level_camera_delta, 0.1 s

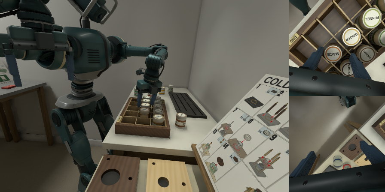R -260 84 361, -1 100 0, 65 0 76, 110. L 20 244 616, -12 98 17, 87 2 49, 66. Base. Camera 347, 2 32 95, 100 -5 0

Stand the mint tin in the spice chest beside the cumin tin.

R500500501 L510486538492512501501
